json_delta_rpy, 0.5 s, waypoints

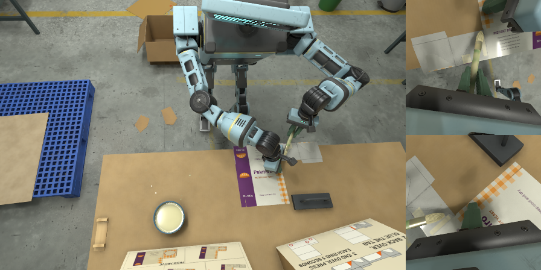R 670 138 777, 26 46 -85, 88 -48 1, 0. L 528 205 835, 22 -9 -97, -40 -92 0, 14. Base. Camera 918 -244 1679, -43 6 -90, 6 100 4

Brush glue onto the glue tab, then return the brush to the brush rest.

{"right": {"position": {"x": 0.0, "y": -0.1, "z": -4.0}, "rotation": {"roll": 0.4, "pitch": 0.2, "yaw": -0.5}}, "left": {"position": {"x": 0.0, "y": 36.1, "z": 24.0}, "rotation": {"roll": 0.8, "pitch": 2.9, "yaw": 0.1}, "grip": 0.00}, "base": {"forward": -0.2, "left": 0.0, "turn_left": 0.0}}
